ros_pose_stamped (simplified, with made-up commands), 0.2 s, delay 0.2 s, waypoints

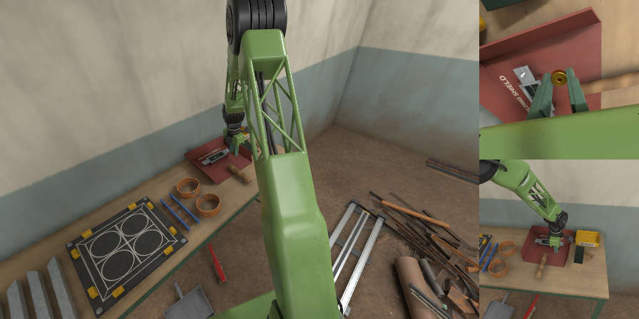R 827 -89 862, 0 0 -100, -92 -38 0, 25. Base. Camera 20 166 1523, 73 -26 -64, -34 -94 0
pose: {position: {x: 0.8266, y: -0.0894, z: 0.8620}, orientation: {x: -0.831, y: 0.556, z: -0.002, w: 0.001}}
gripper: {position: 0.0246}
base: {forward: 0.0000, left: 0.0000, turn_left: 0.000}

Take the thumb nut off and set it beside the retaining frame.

pose: {position: {x: 0.8120, y: -0.0933, z: 0.8289}, orientation: {x: -0.779, y: 0.627, z: 0.001, w: 0.001}}
gripper: {position: 0.0189}
base: {forward: 0.0003, left: -0.0005, turn_left: 0.000}
